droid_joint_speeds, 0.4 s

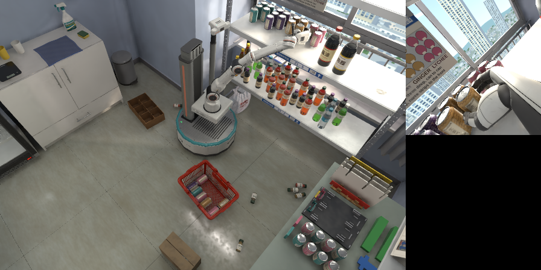R joints -33 25 36 36 77 10, 481 572 1165, -52 81 -26, 84 54 -2, 59, tips 20 26 176, 33 106 178, 9 107 178, -15 61 79, -31 59 72. Torso joints 96. Base. Camera 945 -1417 2333, -34 48 -81, 82 58 1

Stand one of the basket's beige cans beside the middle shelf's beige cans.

[-0.09, 0.03, 0.03, 0.02, -0.08, -0.03, 0.67, 0.004, 0.000, 0.000, 0.000, 0.000, 0.000, 0.000, 0.000, 0.000, 0.000, 0.000, 0.000, 0.000, 0.000, 0.000, 0.000, 0.000, 0.000, 0.000]
